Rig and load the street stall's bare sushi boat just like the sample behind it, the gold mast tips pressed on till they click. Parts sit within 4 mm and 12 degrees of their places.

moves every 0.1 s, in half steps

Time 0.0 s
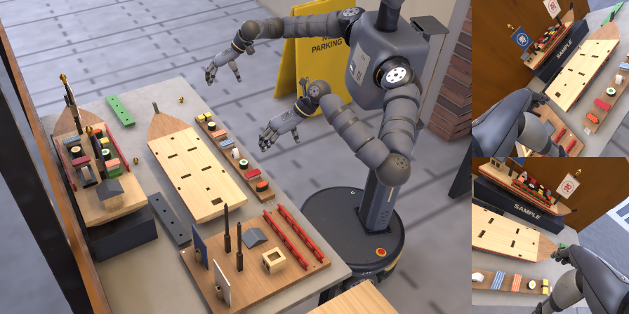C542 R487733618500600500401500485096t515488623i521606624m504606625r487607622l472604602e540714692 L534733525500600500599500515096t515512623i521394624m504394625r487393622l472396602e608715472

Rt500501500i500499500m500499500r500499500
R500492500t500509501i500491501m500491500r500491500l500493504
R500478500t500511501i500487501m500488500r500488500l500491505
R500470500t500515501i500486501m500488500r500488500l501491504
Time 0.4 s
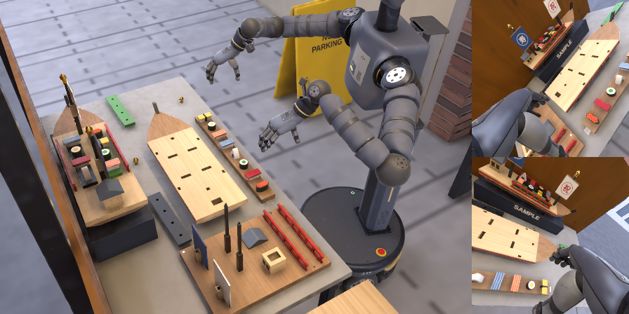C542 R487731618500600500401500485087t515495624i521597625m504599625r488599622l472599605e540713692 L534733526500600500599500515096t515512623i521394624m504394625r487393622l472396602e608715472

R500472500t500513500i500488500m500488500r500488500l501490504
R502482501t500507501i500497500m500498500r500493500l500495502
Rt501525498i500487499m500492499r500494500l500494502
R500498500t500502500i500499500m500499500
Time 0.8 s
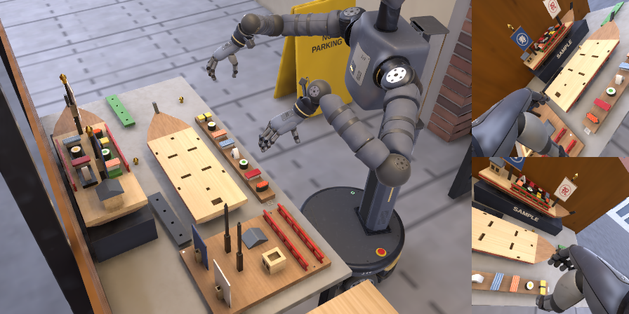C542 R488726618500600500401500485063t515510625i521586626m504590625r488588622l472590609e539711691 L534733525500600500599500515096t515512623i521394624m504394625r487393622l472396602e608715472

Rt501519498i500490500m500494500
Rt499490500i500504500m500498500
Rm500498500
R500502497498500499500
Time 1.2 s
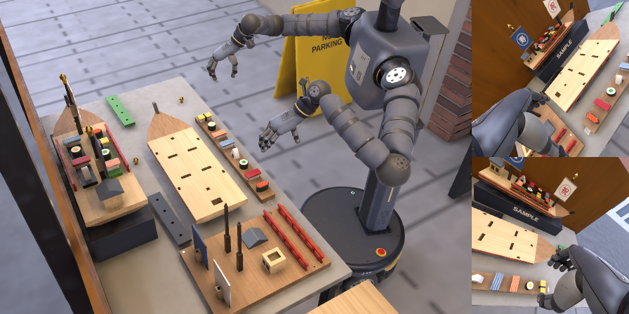C542 R487726618500600500401500485055t515514624i521583625m504585625r488586622l473588609e539711691 L534733525500600500599500515096t515512623i521394624m504394625r487393622l472396602e608715472

R502506491494500495500
R502510484487500490500
R503512477481500488500e501508498
R506516469477500484500e501508498
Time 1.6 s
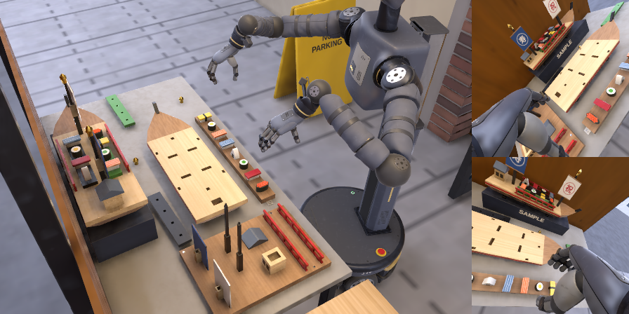C542 R488729613508599489401506484061t514509624i521585625m504585625r488586622l473588609e539713690 L534733525500600500599500515096t515512623i521394624m504394625r487393622l472396602e608715472

R508518463473500479500e501508498
R509516456468502475500e501512496
R508512451461504472500e502514497
R508508448455506467500e504520495
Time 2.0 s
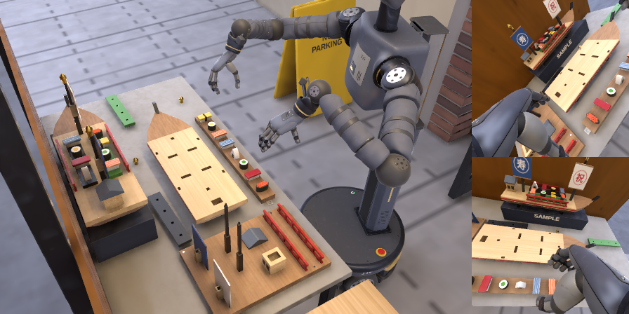C542 R491732602526589463404521483061t514509624i521585625m504585625r488586622l473588609e539715689 L534733525500600500599500515096t515512623i521394624m504394625r487393622l472396602e608715472

R506502447450510464500e504520495
R502492446446514458500e504520495
R493482447442520455500e505522494
R482474451437524448500e506526492
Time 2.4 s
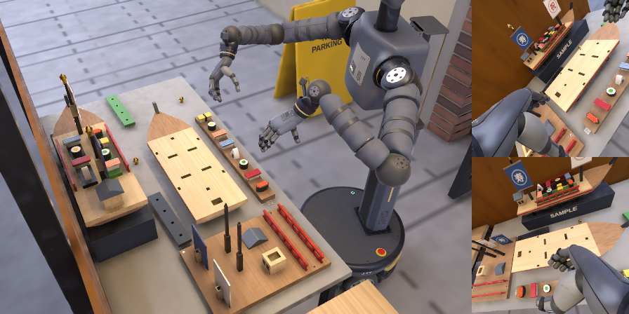C542 R491729591542560432411540481061t514509624i521585625m504585625r488586622l473588609e540719688 L534733525500600500599500515096t515512623i521394624m504394625r487393622l472396602e608715472

R471464459435528444500e506526492
R454458472433534440500e508526493
R435458490428540436500e509528495
R416458511426544432500e509530495
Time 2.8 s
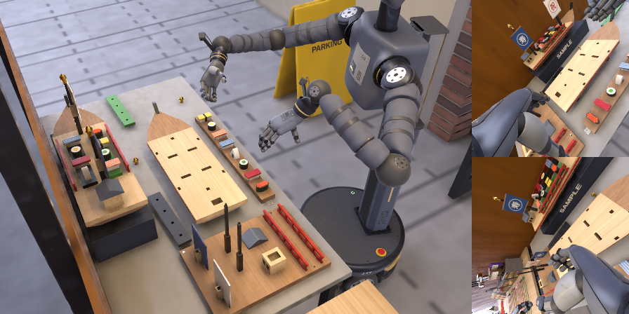C542 R478716583530489405433568471061t514509624i521585625m504585625r488586622l473588609e541725686 L534733525500600500599500515096t515512623i521394624m504394625r487393622l472396602e608714472

R400462531426546429500e511530493
R391462549422548427500e509524495
R389456568420550427500e508518499
R399444581417548431500e506512502
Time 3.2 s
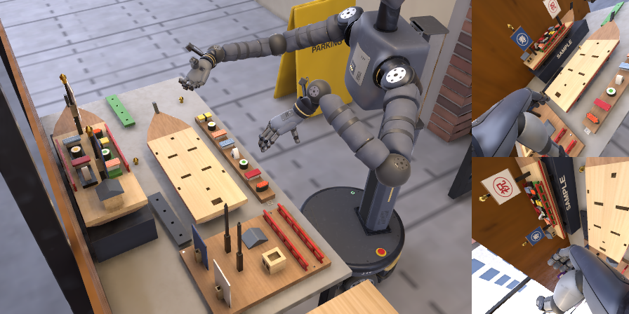C542 R452705597476434428458573447061t514509624i521585625m504585625r488586622l473588609e543730685 L534733525500600500599500515096t515512623i521394624m504394625r487393622l472396602e608715472

R417430587415542436500e504504505
R435428586417538441500e501496511
R451438583420532440500
R463460577421526439500
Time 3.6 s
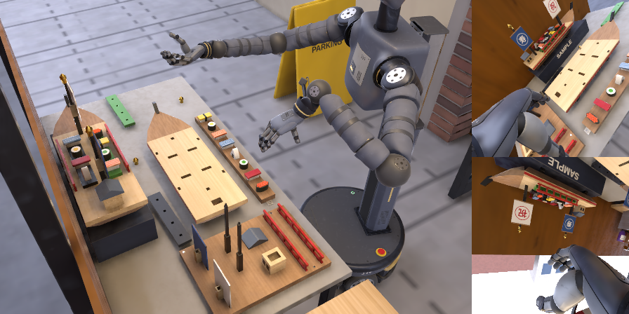C542 R437691618430430486469547418061t514509624i521585625m504585625r488586622l473588609e543730687 L534733525500600500599500515096t515512623i521394624m504394625r487393622l472396602e608715472

R474482569425522437500
R483504561429520435500e500490510
R488524554430520433500e499492504
R490544548432520432500e496486505
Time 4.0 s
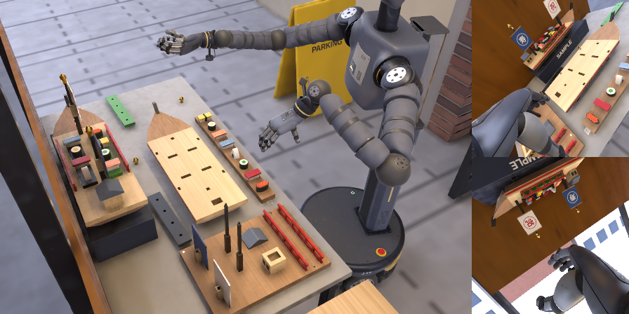C542 R433694631408469523471517406061t514509624i521585625m504585625r488586622l473588609e543727689 L534733526500600500599500515096t515512623i521394624m504394625r487393622l472396602e608714472

R490550555431524429500e494480505
R489556563428528429500e490478500
R491556567427536431500e487470497
R495550565429542435500e485462496
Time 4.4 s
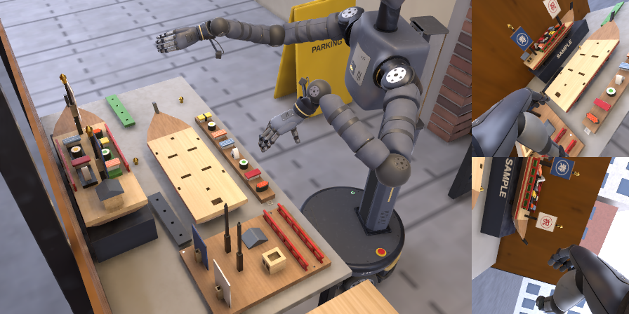C542 R431710646421544542447484417061t514509624i521585625m504585625r488586622l473588609e541722690 L534733526500600500599500515096t515512623i521394624m504394625r487393622l472396602e608715472

R502542560433544440500e486464495
R510534549438544446500e488468493
R518528539444542451500e489470494
R522520530450538456500e492474494
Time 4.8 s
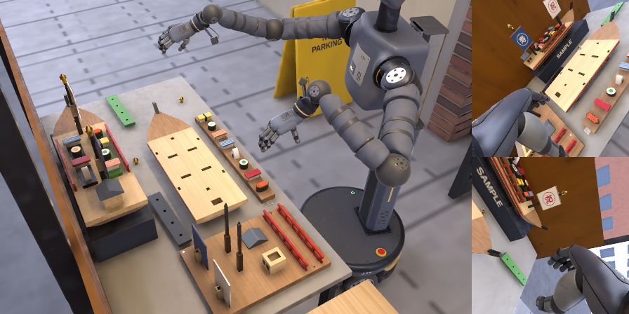C542 R435719656459586531417479449061t514509624i521585625m504585625r488586622l473588609e539715688 L534733525500600500599500515096t515512623i521394624m504394625r487393622l472396602e608715472

R524514521457536461500e492474494
R525508514461532465500e494476495
R524504511468528470500e494478498
R521502509472524474500e495482496
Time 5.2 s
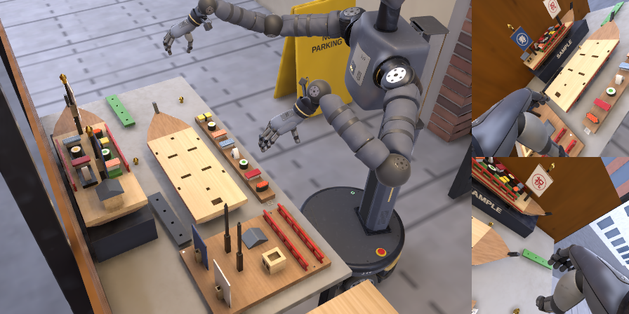C542 R441721658488599511404491474061t514509624i521585625m504585625r488586622l473588609e537710688 L534733525500600500599500515096t515512623i521394624m504394625r487393622l472396602e608715472

R518500506479520478500e497484498
R513500503484514485500e497490498
R509498502490510490500e498492499
R506498502495506494500
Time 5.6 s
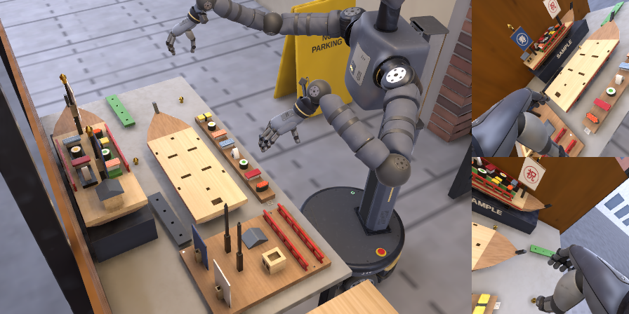C542 R445721659499600501401499484061t514509624i521585625m504585625r488586622l473588609e537707687 L534733525500600500599500515096t515512623i521394624m504394625r487393622l472396602e608715472

hold
hold
R500500500500500500500
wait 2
Rt501497501i500503501m500501501r500498500
Rt500491501i501510501m500507501r500484496l501493501
Rt500485500i502513501m501514501r501461478l504468495
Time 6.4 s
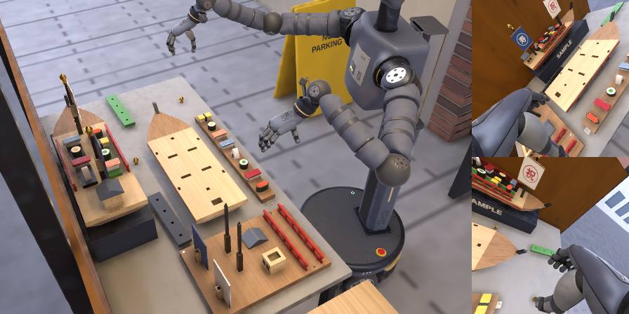C542 R445721659500600500401500485068t515505625i521589626m504587626r488582621l473586610e537707687 L534733525500600500599500515096t515512623i521394624m504394625r487393622l472396602e608715472

Rt500483498i502516498m502518499r502459458l507452474
Ri502511498m502514499r503472455l505461454
Rr502490469l502484457
Rr501498487l500499477
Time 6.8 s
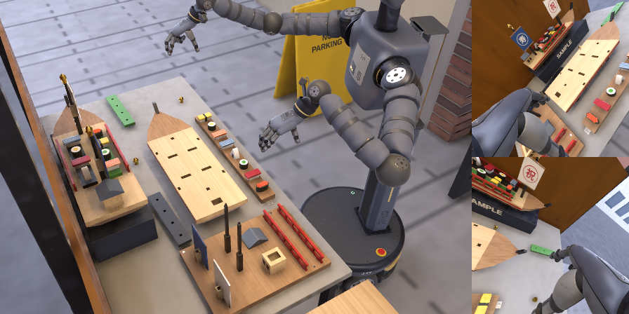C542 R445721659500600500401500485096t515489623i524603625m506605625r490540574l479537568e537707687 L534733525500600500599500515096t515512623i521394624m504394625r487393622l472396602e608715472

Rt500499500m500501500l500501492
Rr500501496l501500497
Li499500500m500507500r500502500
Li497500500m500533494r500520501l501508504
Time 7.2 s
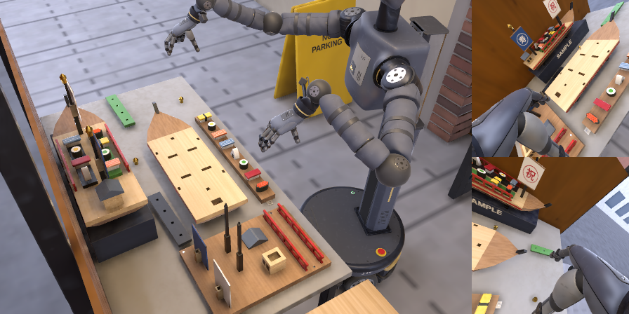C542 R445721659500600500401500485096t515488623i524605625m506606625r490540567l479539560e537707687 L534733525500600500599500515096t515512623i521394624m504395625r487393622l472396602e608715472

Li495500500m501556473r501552487l503537506
Li495500500m502552456r502563458l507561486
Lm501529460r502543447l506555457
Lr502516459l505528453
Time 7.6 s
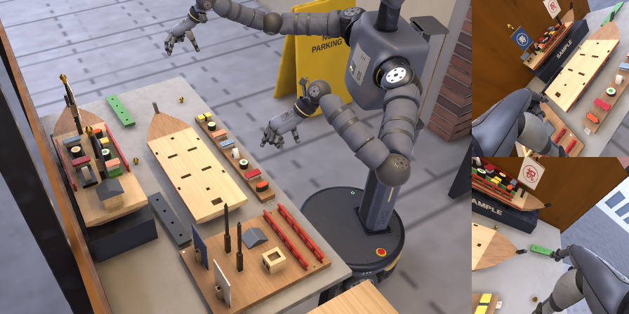C542 R445721659500600500401500485096t515488623i524605625m506606625r490540567l479539560e537707687 L534733525500600500599500515072t515512623i516395624m505455585r489459585l478457590e608715472

Lm501503492r501502485l501504471
Lm501500494r500500498l500499491
Lr500500498l500499497
Lr500500498l500500498
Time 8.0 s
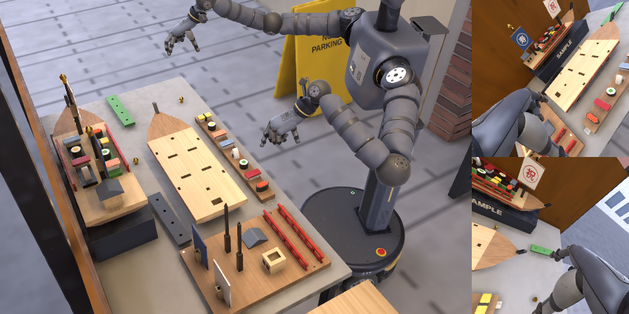C542 R445721659500600500401500485096t515488623i524605625m506606625r490540567l479539560e537707687 L534733525500600500599500515072t515512623i515395624m506456575r490460569l479461561e608715472

Lr500500498 B506500498
Lr500500498 B516500495
B527500492
B536500489
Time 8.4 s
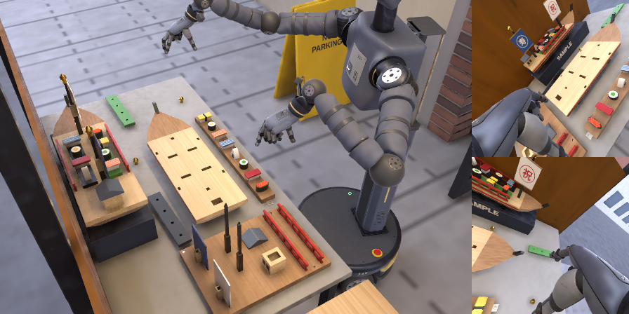C542 R440720660499600500401499486096t515488623i524605625m506606625r490540567l479539560e531707687 L528732526499600500599501514072t515512623i515395624m507456574r490460566l479461559e600715472

B545499485
B553499483
B559499483
B563499482
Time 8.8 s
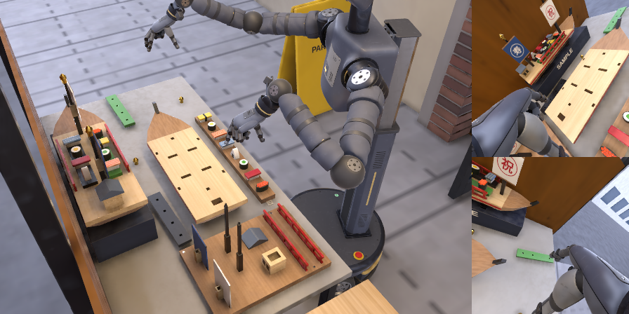C542 R420721667500600500400500491096t515488623i524605625m506606625r490540567l479539560e513707690 L501733529500600500600500509072t515512623i515395624m507456574r490460566l479461559e572715471

B565499480
R499502502 B565499481
B563499481
R502498501 B559499481
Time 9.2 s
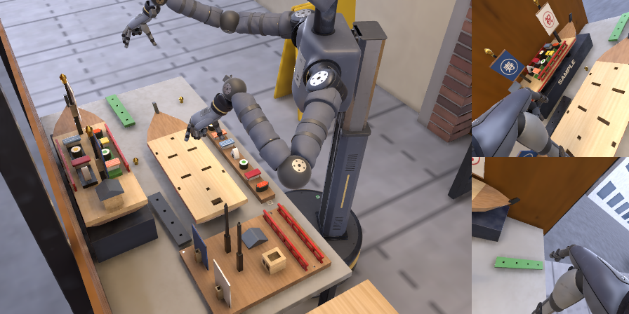C542 R395722676500600500400500497096t515488623i524605625m506606625r490540567l479539560e490707694 L468733533500600500600500503072t515512623i515395624m507456574r490460566l479461559e535715472

R503498500 B553499484
B546499486
B537499489
B527500492
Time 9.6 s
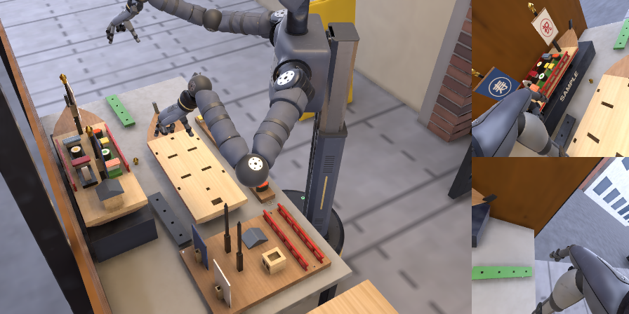C542 R378722685500600500400500502096t515488623i524605625m506606625r490540567l479539560e474707698 L444733539500600500600500498072t515512623i515395624m507456574r490460566l479461559e509715474

B517500497
B507500500
B503500510
B505500528
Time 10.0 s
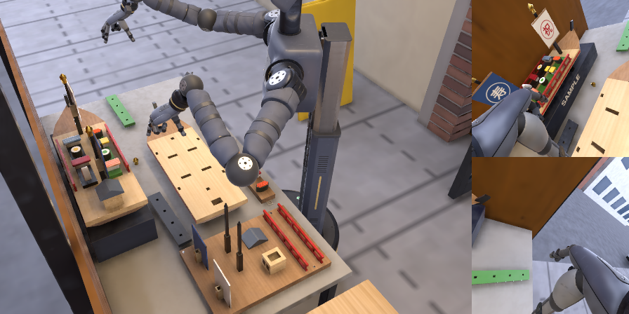C542 R373722684500600500400500501096t515488623i524605625m506606625r490540567l479539560e469707697 L440733538500600500600500499072t515512623i515395624m507456574r490460566l479461559e504715474

R501498496 L502500497 B510500546
R492502491 B514500558
R492504491 B515501563
B514501562
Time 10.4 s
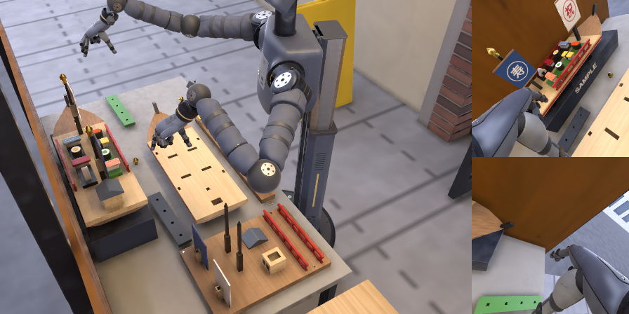C542 R357722652500600500401500485096t515488623i524605625m506606625r490540567l479539560e449707681 L447733520500600500599500515072t515512623i515395624m507456574r490460566l479461559e521714466

B512500554
B510500540
R504498505 B506500524
R499500507
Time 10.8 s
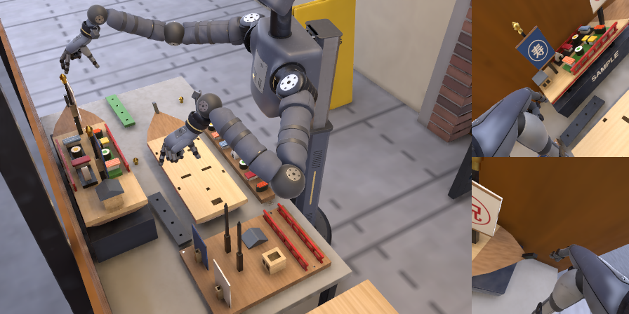C542 R348721626500600500404500472096t515488623i524605625m506606625r490540567l479539560e436707666 L454733506500600500596500528072t515512623i515395624m507456574r490460566l479461559e535714462

L499498504
R502498507
hold
hold
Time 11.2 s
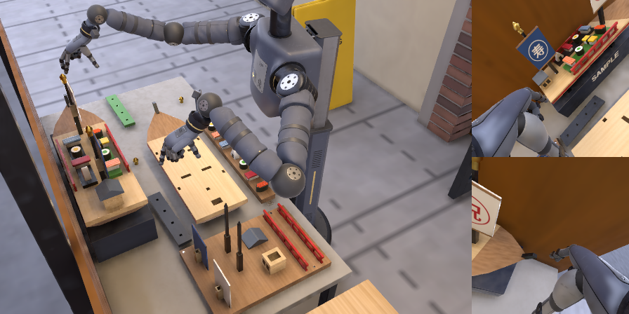C542 R348721627500600500404500473096t515488623i524605625m506606625r490540567l479539560e436707667 L454733506500600500596500527072t515512623i515395624m507456574r490460566l479461559e534715463

hold
hold
R505518514500498500500t500505501i500495501m500495500 L497522498500498500500t500495502i500510502
R511538529500496500500t500512501i500488501m500488500 L491546493500494500500t500488502i500517502
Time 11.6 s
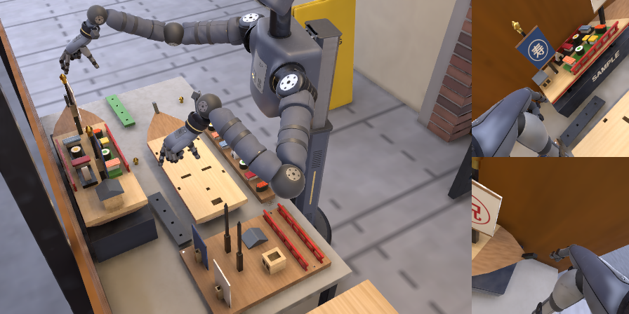C542 R349723628500600500404500472096t515489623i524603625m506605625r490540567l479539560e436708668 L454735506500600500596500528070t515512623i515397624m507456574r490460566l479461559e534715463

R514562541500494500500t500512501m500488500 L484572488500490500500t500489501i500516501
R516576548500492500500t500513500i500494499m500488500 L480588487500488500500t500488500i500511500
R519582553500490500500t500510500i500493499m500489500 L479598488500488500500t500491500i500504500
R518582555500490500500t500505500i500498500m500495500 L477598490499488502500t500499500
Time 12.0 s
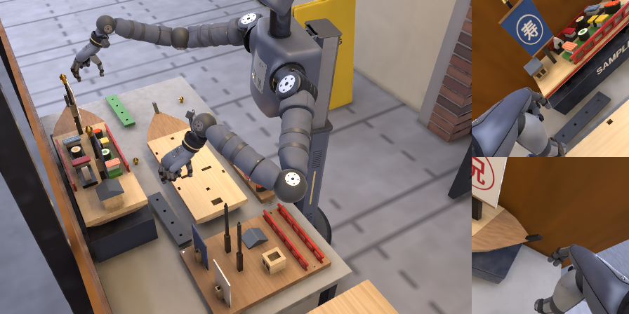C542 R352738638500600500406500466070t515505624i524591626m506590625r490540567l479539560e442719679 L450753503501600500593499536047t515497625i515414626m507456574r490460566l479461559e536722464

R519582553498492499500t500503500i500497500m500496500 L476598494499486502500t500487500i501516499m500501499r500499499l500500499
R519582553498492499500i500501500m500499500 L475598496500486500500t500498500i500502500m500501500r500499500l501500500
R519582553500490500500t500510500i500496500m500495500r500500498l500501499 L473598499500488500500t500497500l500500501
R519584553500490500500t500501500i500499500m500499500r500500499l500501500 L472596504499488502500t500501500l500500501e482542524
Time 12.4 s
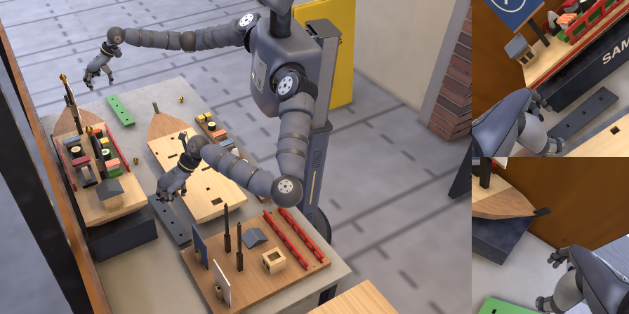C542 R356756650500600500408500460063t515509624i524588626m506585625r490540566l479539560e450727688 L444775502501600500589499545038t515491625i515419626m507457574r490460566l479461559e534732469

R519584553500492500500i500497500 L474590508499488502500
R518584552500492500500 L475580509500488500500
R517586546500490500500 L481562508500492500500
R515588542500490500500l500499500 L487540507499496502500
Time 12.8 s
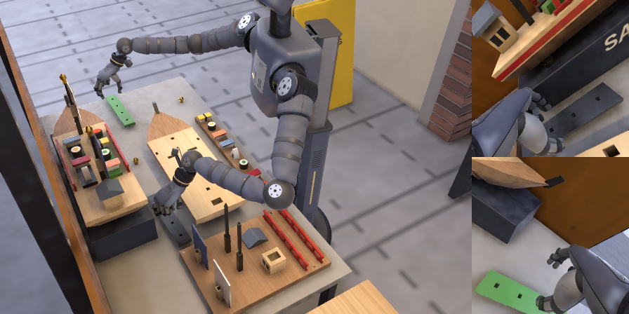C542 R360775661500600500411500454062t515509624i524586626m506585625r490540566l479540560e457733694 L439792504501600500586499552039t515491625i515416626m507457574r490459566l479461560e530741475

R513586535500492500500 L494520505499498502500
R510578526500494500500 L499506502
R506562515500494500500
R502542507
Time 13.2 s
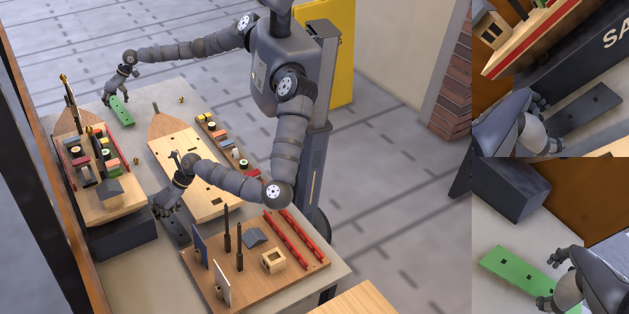C542 R363792667500600500414500449062t515508624i524586626m506585625r490540566l479539560e460738693 L438795504500600500585500553039t515491625i515416626m507457574r490459566l478461560e529742476

R502520501
hold
R500500500
R500500500
